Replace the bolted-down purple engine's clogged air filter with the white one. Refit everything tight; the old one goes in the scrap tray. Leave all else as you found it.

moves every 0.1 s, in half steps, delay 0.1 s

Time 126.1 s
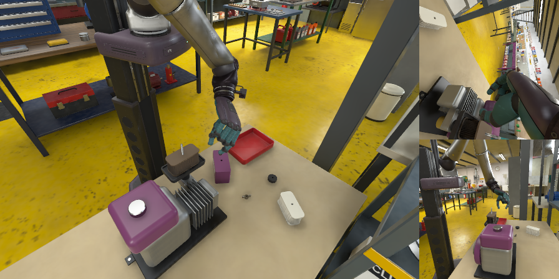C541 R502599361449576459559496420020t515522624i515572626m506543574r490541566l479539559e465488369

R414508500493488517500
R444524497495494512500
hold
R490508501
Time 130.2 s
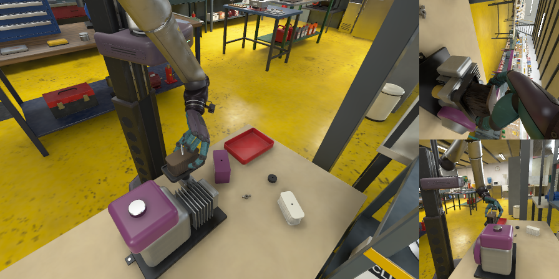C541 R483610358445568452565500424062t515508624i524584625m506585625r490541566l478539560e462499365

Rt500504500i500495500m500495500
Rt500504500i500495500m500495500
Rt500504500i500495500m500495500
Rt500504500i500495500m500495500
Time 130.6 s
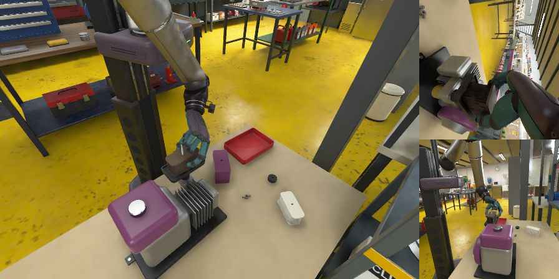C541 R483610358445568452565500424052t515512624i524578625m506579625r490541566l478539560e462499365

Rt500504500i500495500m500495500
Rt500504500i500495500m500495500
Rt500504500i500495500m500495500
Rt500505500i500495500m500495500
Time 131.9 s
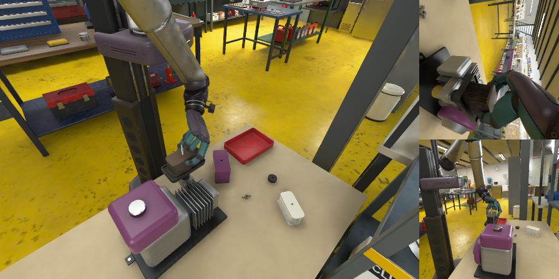C541 R483610358445568452565500424039t515517624i524571625m507571625r490540561l479539556e462498365

R499458503
R499440503r500501497l500500498
R501414502
R501392504e466390546
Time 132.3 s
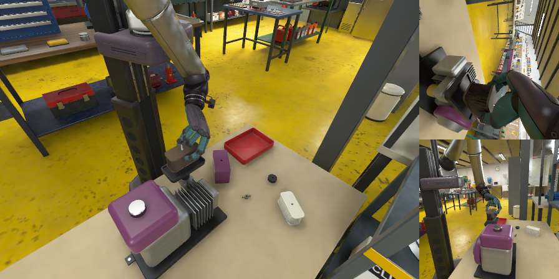C541 R483602358445568452565500424039t515517624i524571625m506571625r491541558l479539553e460488368

R506380511500494500500r499501498l500501499
R516384522500488500500
R539422549500480500500
R564468576500472500500
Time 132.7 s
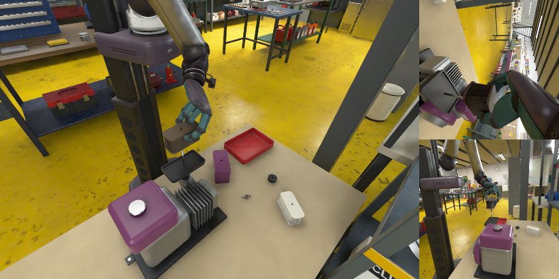C541 R485582360447568450569500427038t515517624i524571625m506571625r490542557l479540552e455468379

R578512593500466500500r500502499l500501499e579538483
R580538594500462500500e595570470
R575552590500458500500e602584472
R569556585500456500500e603586482
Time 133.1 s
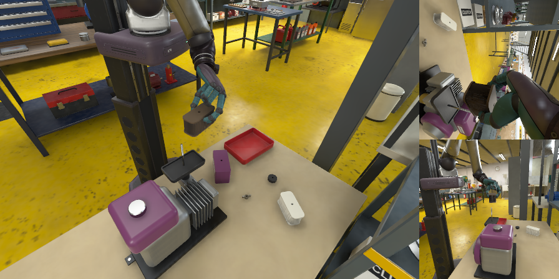C541 R499584375459569440582500443038t515517624i524571625m506571625r490543556l478541551e471477376

R563556579500454500500e594580491
R559556574500452500500e584578499
R553556569500452500500
R550556564500454500500
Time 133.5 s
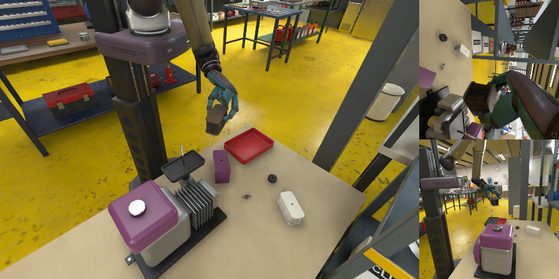C541 R512594388477568431595500469038t515517624i524571625m506571625r490543556l478541551e487491375

R544550558500458500500e585538536
R537546549502462499500e620500586
R534542546502464499500e655470644
R532540542500466500500e665472689
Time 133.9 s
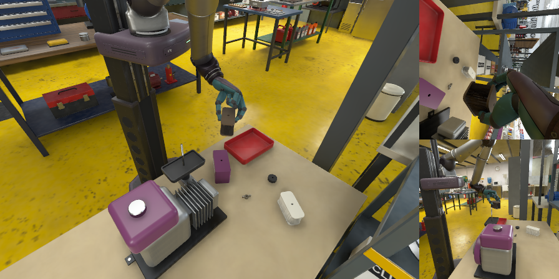C541 R520604398495568427600500494038t515517624i524571625m506571625r490543556l478541551e507494388

R532538540500468500500e651490718
R534538540500470500500e626516739
R535542543500468500500e602540753
R538546547500468500500e571564761
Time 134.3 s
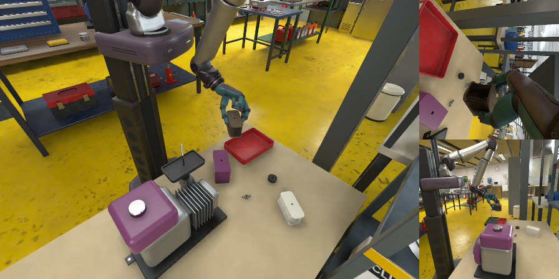C541 R527611405510569428599500514038t515517624i524571625m506571625r490543556l478541551e531495428

R544554551500464500500e536594757
R552566559499460498500e505616746
R557578566499458498500e479628710
R558586570500460500500
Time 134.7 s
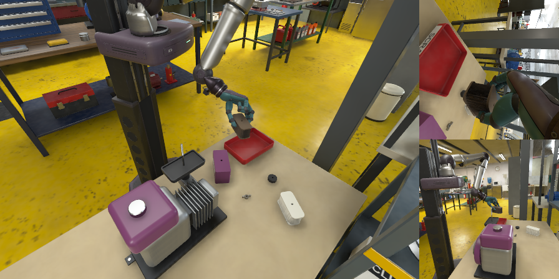C541 R536622415526569432593500536038t515517624i524571625m506571625r490543556l478541551e535514471

R554590565500464500500e459610616
R549590554500470500500e459602589
R535580543500474500500e464590564
R522566529500484500500
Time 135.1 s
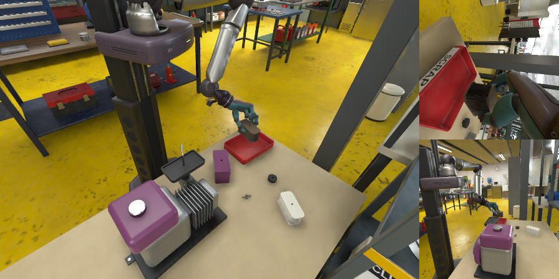C541 R547638426540569439583500555038t515517624i524571625m506571625r490543556l478541551e528532487

R509546514500490500500
hold
hold
hold
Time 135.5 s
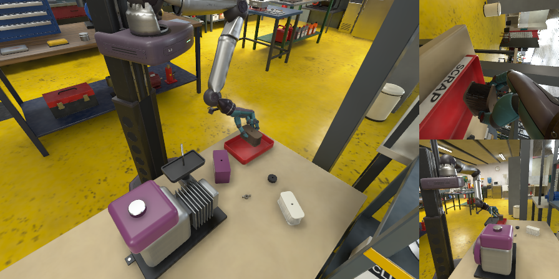C541 R549646429544569442580500560038t515517624i524571625m506571625r490543556l478541551e527537487

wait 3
R497498497
hold
hold
R497512497499500498500
R498526494e495528497
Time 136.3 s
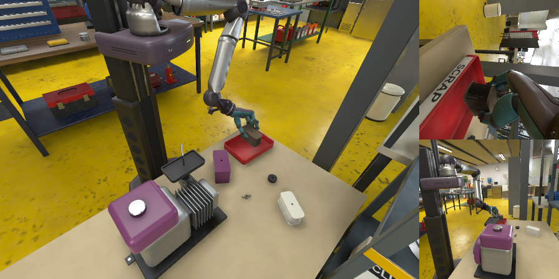C541 R549646428544569442580500560038t515517624i524571625m506571625r490543556l478541551e527538487

R496540495e492542494
R496544495
R497540497e498534482
R497532499e505522475
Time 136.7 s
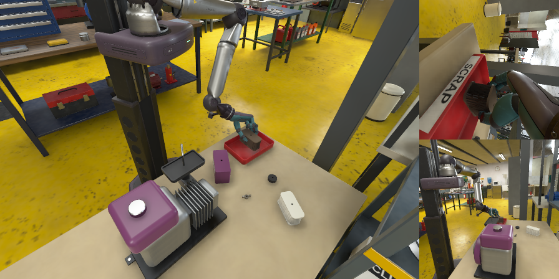C541 R549653428544568442580500560038t515517624i524571625m506571625r490543556l478541551e526545485

R497522499e508512472
R498514501e510502474
R497508499e507502481
Re503502491
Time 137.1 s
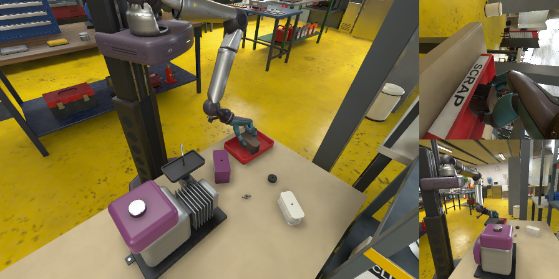C541 R549657427544568442580500560038t515517624i524571625m506571625r490543556l478541551e528546481

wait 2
Rt502512498i499494499m500495498
Rt501500500i500499500m500499500
Rt500498500i500502500m500502500
Rt500496500i500504500m500504500
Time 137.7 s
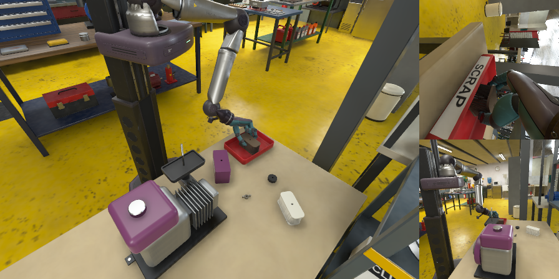C541 R549657428544568442580500560041t515515624i524571626m506572625r490543556l478541551e528546480

Rt500491500i500513500m500513500r500499502l500499502
Rt500480499i500523499m500523499r500496504l500498505
Rt500486500i500519500m500519500r500499505
Rt500493500i500510500m500511500r500499503
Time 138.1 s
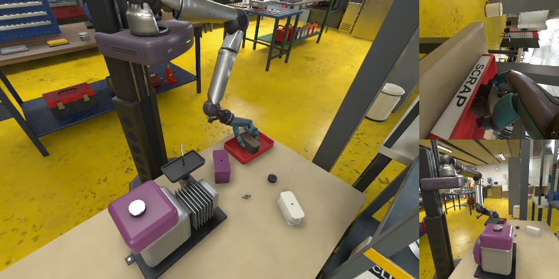C541 R549657427544568442580500560078t515499624i524592625m506592625r490541559l478539555e528546480

Ri500502500r500500506l501500502
Rl501500502
hold
R498498501r500500502l500500502
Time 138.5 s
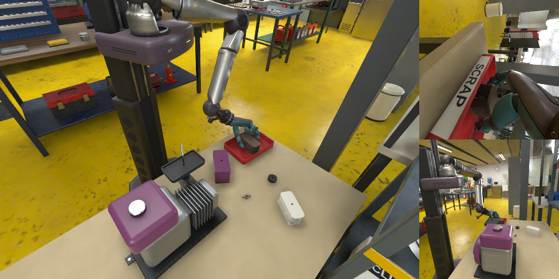C541 R549657427544568442580500560080t515500624i524594625m506595625r490540565l479539557e528546480

R497488503
R494472506l500500502
R487448512
R481424519
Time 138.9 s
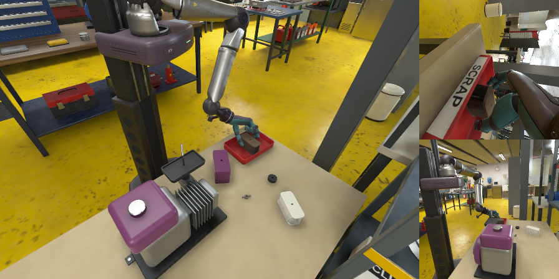C541 R548653429544568442580500560080t515500624i524594625m506595625r490540566l478539559e528543482

R489416497499504498500e501438529
R506428452497508499500e487474538
R525450406497512497500e480516536
R536468383495516497500e478544524
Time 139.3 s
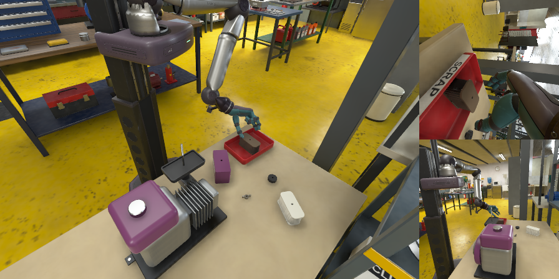C541 R548640422542567440582500557080t515500625i524594625m506595625r490540566l478539560e527537487

R540480376495520497500e486552502
R542488375492522496500e500542479
R542494373492526496500e514530451
R542498373492528496500e522516438
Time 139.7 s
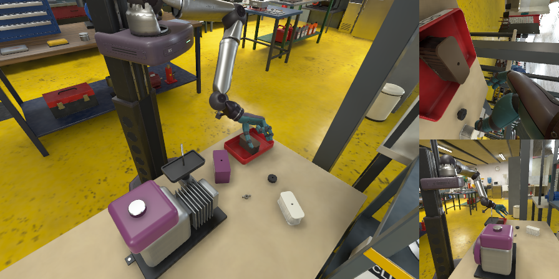C541 R556638400535565432589500546080t515500625i524594625m506595625r490540566l478539560e527544484

R543502373492528496500e528506424
R543506373491526497500e533496406
R543508373491526497500e534488388
R542512373493524498500e528488384
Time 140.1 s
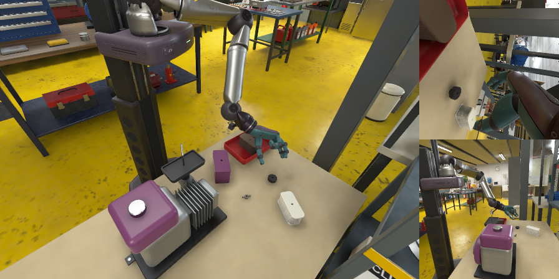C541 R563639378524560424595500531080t515500625i524594625m506595625r490540566l478539560e532544469

R540516374495522497500e519496381
R540522376495518497500e510502373
R534530390495514497500e500512387
R525540414497510499500
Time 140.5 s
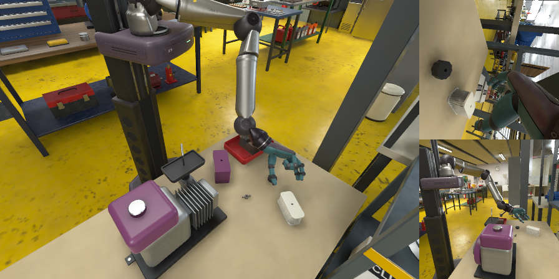C541 R571642356516558420598500519080t515500625i524594625m506595625r490540566l478539560e535544448

R512540446
R504526473
hold
hold
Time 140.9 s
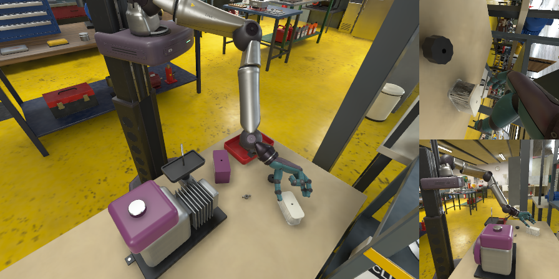C541 R572648349514558419599500517080t515500625i524594625m506595625r490540566l478539560e533548440

hold
R500516494500502500500t500503500i500498500m500499500
R503534489t501510501i499495501m500495500r500500498l501500498
R501546485t500504501i500497501m500498500r500499500l501500500
R501546483t500498500i500501500r500500501
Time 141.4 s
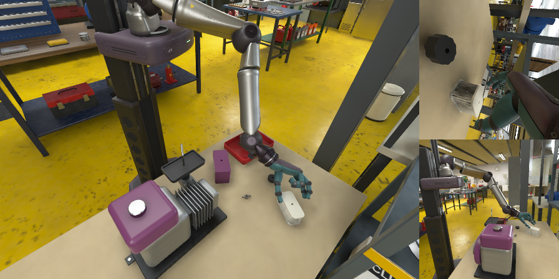C541 R573651348513557419599500516072t515505625i523591626m506592625r490540565l479539559e531552438

R500536485r500500501l500500501
R501526489
R498516494
hold
